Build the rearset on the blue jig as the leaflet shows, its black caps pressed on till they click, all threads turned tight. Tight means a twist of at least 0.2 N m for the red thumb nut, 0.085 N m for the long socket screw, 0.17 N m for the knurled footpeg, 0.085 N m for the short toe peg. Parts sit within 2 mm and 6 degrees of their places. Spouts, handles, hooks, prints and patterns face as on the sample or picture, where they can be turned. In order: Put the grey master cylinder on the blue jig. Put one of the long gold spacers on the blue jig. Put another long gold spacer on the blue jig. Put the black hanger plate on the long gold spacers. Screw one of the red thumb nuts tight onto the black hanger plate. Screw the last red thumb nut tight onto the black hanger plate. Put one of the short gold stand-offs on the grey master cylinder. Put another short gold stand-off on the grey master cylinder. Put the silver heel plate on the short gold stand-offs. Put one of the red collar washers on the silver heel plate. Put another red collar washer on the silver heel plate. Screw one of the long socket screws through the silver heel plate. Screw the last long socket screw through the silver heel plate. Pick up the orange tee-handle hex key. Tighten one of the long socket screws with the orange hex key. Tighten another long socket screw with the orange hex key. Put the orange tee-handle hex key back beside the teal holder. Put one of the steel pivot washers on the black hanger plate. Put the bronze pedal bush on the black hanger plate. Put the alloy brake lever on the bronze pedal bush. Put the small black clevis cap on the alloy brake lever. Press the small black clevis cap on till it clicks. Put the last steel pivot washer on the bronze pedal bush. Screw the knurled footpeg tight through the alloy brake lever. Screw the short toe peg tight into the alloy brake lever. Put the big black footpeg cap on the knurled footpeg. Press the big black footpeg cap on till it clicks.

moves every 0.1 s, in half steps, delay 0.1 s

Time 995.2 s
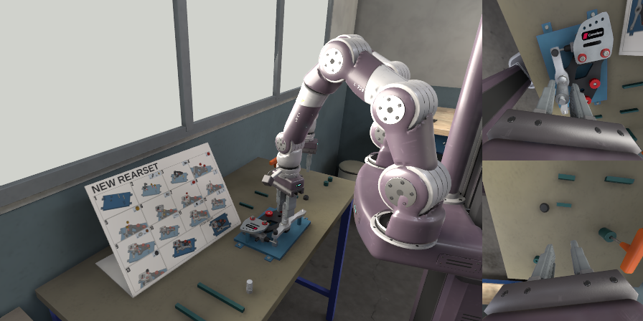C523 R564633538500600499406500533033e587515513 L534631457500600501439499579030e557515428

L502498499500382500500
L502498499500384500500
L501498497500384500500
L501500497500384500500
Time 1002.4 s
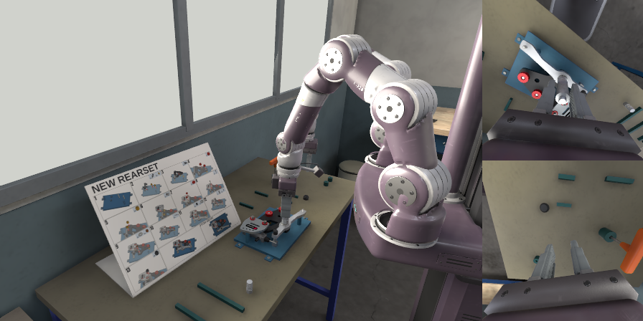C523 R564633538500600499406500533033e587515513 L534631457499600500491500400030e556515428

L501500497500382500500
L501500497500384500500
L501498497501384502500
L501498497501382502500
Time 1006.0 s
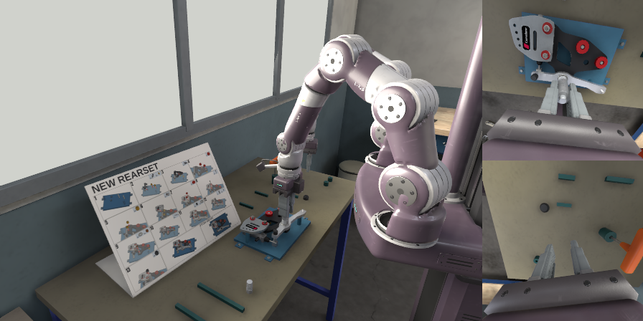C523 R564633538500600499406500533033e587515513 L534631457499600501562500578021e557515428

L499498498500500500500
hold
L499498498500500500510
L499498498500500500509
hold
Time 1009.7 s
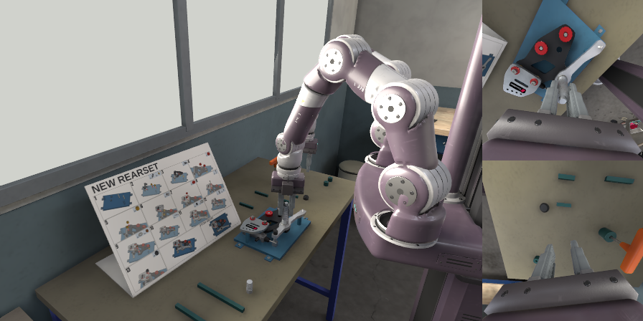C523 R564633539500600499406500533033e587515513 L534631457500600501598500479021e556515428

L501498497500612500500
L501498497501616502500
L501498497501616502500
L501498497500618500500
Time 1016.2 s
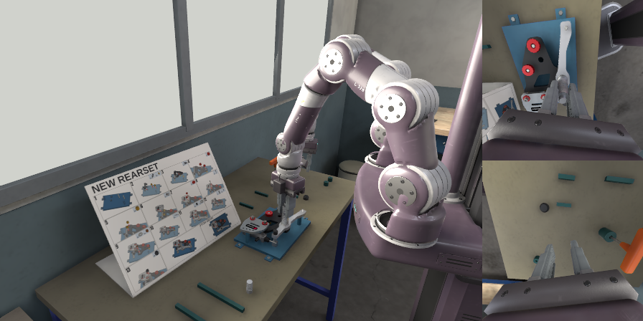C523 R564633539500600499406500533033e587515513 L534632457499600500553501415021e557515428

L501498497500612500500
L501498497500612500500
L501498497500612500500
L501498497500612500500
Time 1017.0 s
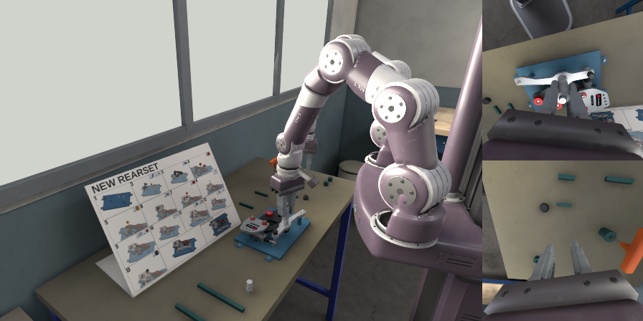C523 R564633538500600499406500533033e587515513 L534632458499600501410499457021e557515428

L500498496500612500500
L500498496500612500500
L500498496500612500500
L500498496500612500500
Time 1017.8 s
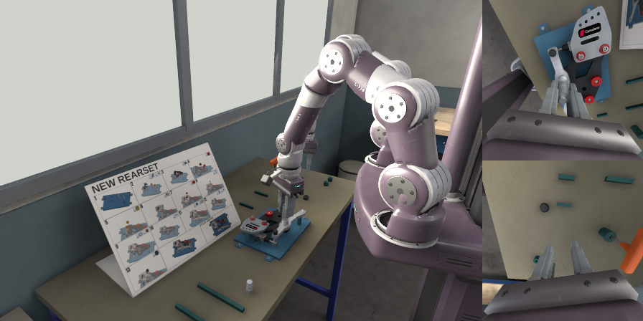C523 R564633538500600499406500533033e587515513 L534632457500600500465499594022e557515428

L504500498500544500500
hold
L503500497
hold
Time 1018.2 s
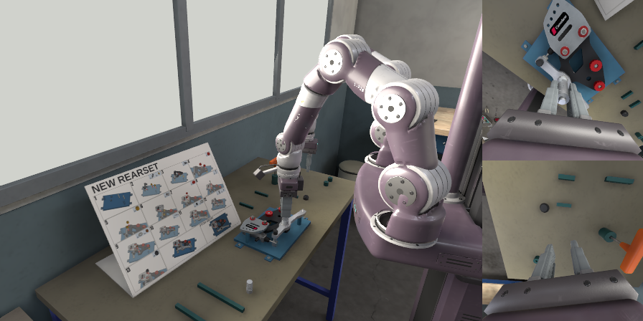C523 R564633538500600499406500533033e587515513 L534632457499600500504500600021e557515428

L503500497500502500510
hold
hold
hold
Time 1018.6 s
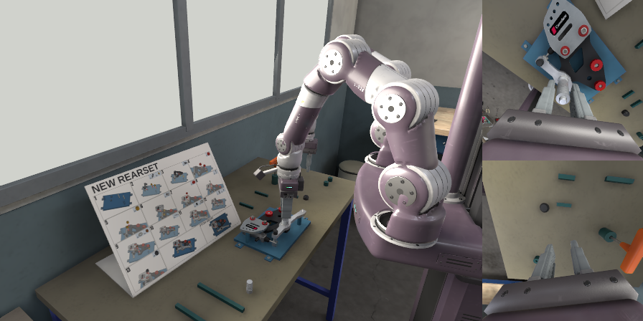C523 R564633538500600499406500533033e587515513 L534632457499600500505500600031e557516428

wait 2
L501482497
L501462497
L501448497
L500442496500494500500
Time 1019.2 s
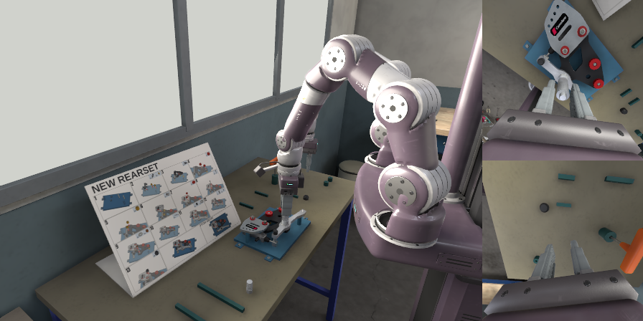C523 R564633539500600499406500533033e587515513 L534628457499600500505500600031e558513426

L490448478500468500500
L479462459500438500500
L469480442500412500500
L465498428500396500500
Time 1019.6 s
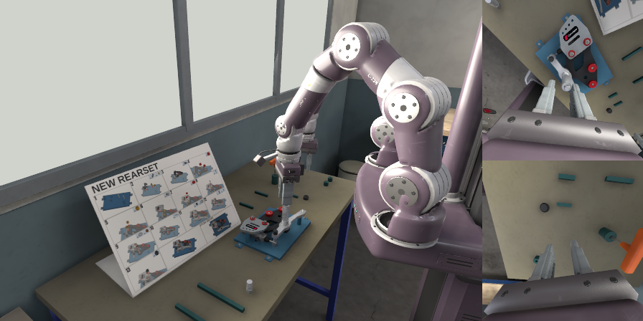C523 R564633539500600499406500533033e587515513 L531618453499600501482499598031e561507419

L463508425500390500500
L463512425500388500497
L463514425497388499500
L461514425497388499500
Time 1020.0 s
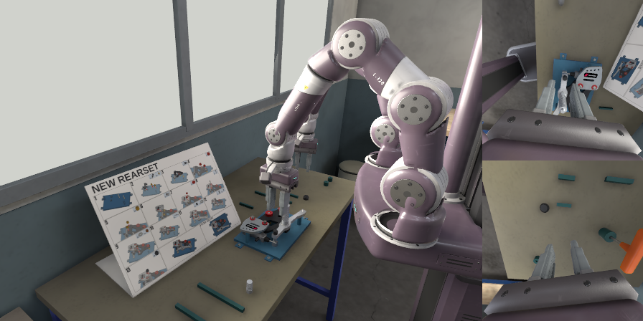C523 R564633538500600499406500533033e587515513 L523618438499600502417499555028e557506411

L462514427498388501500
L463516425498388501500
L463520425498388501500
L461526425498386501500
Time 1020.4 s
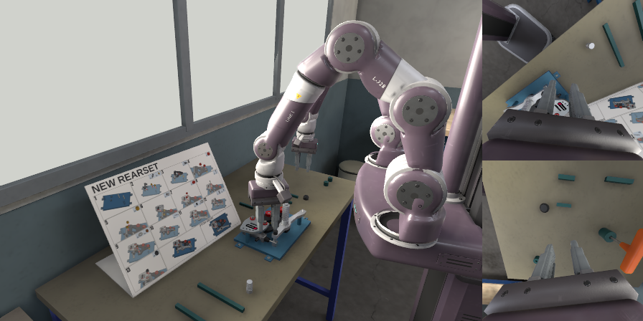C523 R564633538500600499406500533033e587515513 L515622422500600501403500475028e551507405

L462536427498390501500
L465546430498394501500
L471554443498412501500
L480560456498436501500
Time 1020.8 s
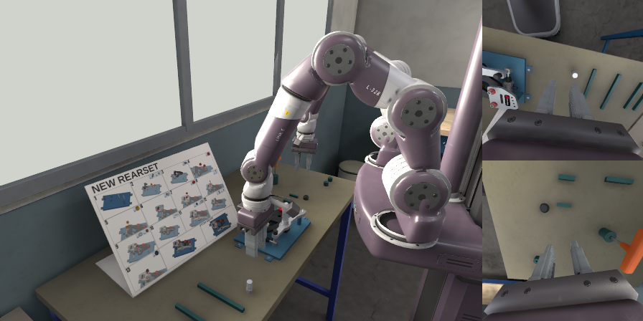C523 R563633538500600499406500533033e587515513 L507629407500600501452501412028e542512399

L490550474498464501500
L497534488498486501500
L501518497499496503500
hold
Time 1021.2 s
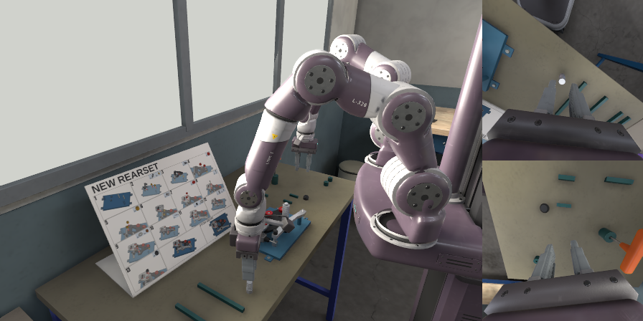C523 R563633538500600499406500533033e587515513 L504640401500600500482500402028e534520396

hold
L501498497500500500500
hold
L502502499
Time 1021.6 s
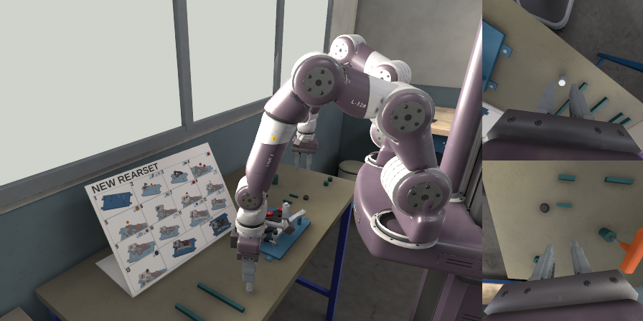C523 R564633538500600499406500533033e587515513 L504640401499600500482500402028e534520396

L503514501
L501528502
L500538500
L502540499
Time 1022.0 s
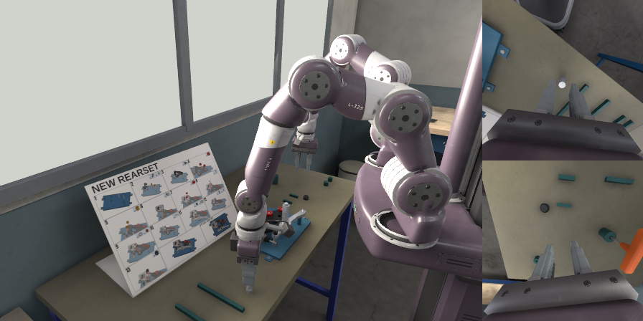C523 R564633538500600499406500533033e587515513 L504644401499600500482500402028e532523397

L504530498
L502518499
hold
L502502499
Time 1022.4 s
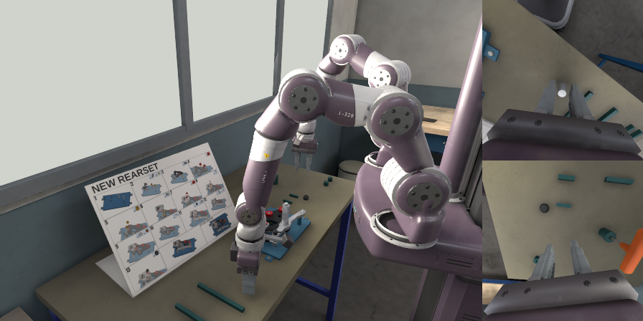C523 R563633538500600499406500533033e587515513 L504651401499600500482500402028e528528398

L502500499500500500472
hold
hold
hold
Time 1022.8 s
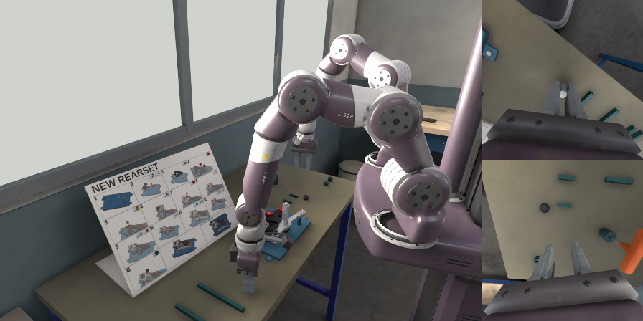C523 R564633538500600499406500533033e587515513 L504651401499600500482500402015e528529398

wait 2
L502484499
L502466504500498500500
L505450526500484500500
L512444554500468500500
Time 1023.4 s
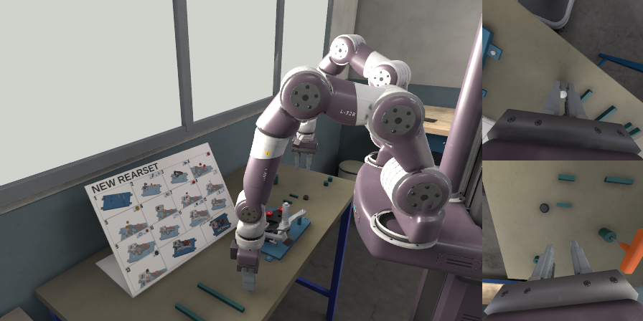C523 R563633538500600499406500533033e587515513 L504648401499600500483500401015e530526398

L516450583500454500500
L519462604502442499500
L522470613502436499500
L522472613502436499500
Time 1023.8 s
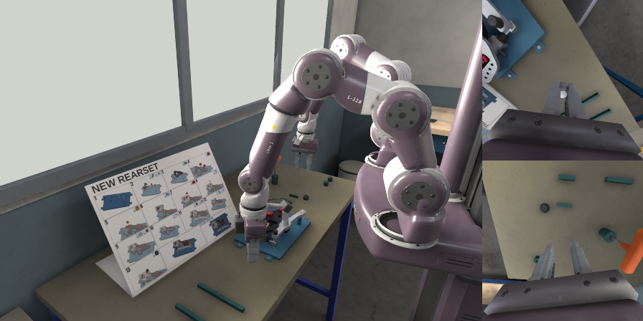C523 R564633538500600499406500533033e587515513 L507638418499600499515500401015e538519407

L523472613502436499500
L524474614502434499500
L528476613504432498500
L532476613504432500500
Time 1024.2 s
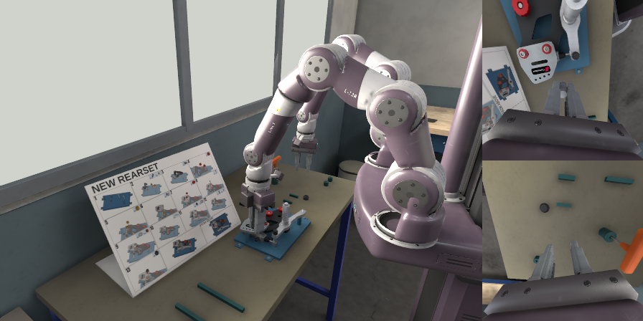C523 R564633538500600499406500533033e587515513 L511632442499600499559500419015e544518420

L541478609503432501500
L552482604502430499500
L570488589502432499500
L589496569502436499500
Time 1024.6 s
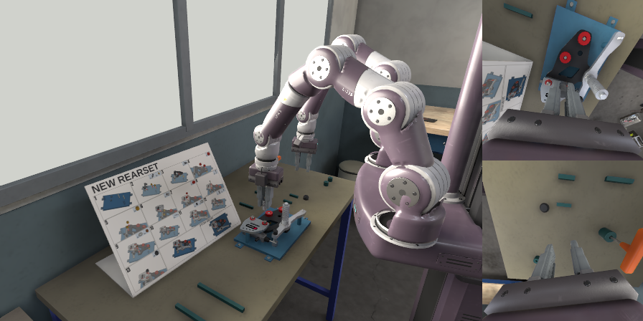C523 R564633538500600499406500533033e587515513 L519627466499600500591501459015e551519431

L601506537502448499500
L606514510502458499500
L596520498502468499500
L577520495502476499500
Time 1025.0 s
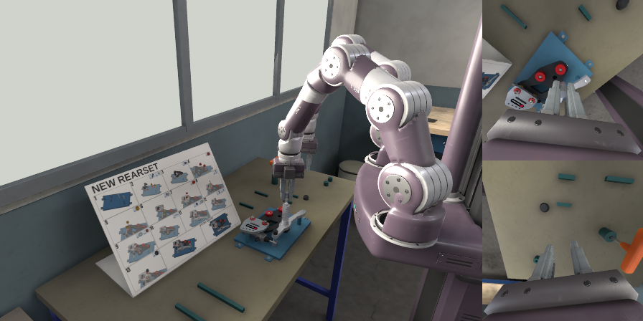C523 R564633539500600499406500533033e587515513 L540629476499600500600501498015e561518436

L548520495500484500500
L525516497500492500500
L512510497
hold
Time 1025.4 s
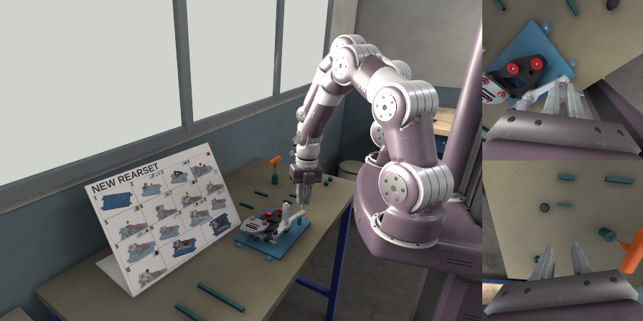C523 R564633538500600499406500533033e587515513 L551633475499600500599501510015e567519438

hold
hold
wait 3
L501502497
L501506497
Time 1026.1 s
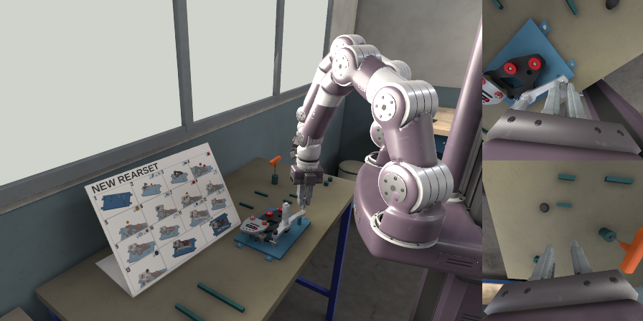C523 R564633538500600499406500533033e587515513 L552633475499600501599501511015e567519438

L502508499
L502508499
L501506497
L501504497
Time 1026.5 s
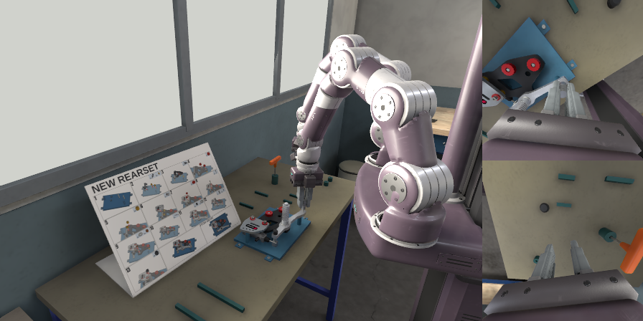C523 R564633538500600499406500533033e587515513 L552635476499600501599501511015e567520439

L501504497
L501506497
L501504497
L502502499
